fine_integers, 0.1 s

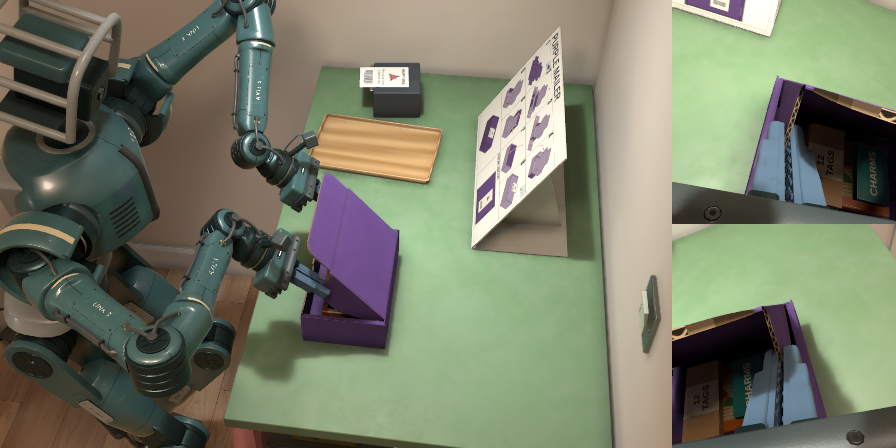R 491 -105 141, 80 0 -60, -5 -100 -7, 2. L 492 104 141, 79 1 -61, 5 -100 4, 2. Base. Camera 713 -1127 1391, -13 68 -72, 99 15 -3
49067,-10457,14096,-27740,1247,-13871,242,49166,10448,14089,28003,957,13790,240,0,0,0

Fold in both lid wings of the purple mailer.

48630,-10580,13050,-27267,1246,-14666,304,48670,10480,13280,27459,976,14717,303,-9,-1,0
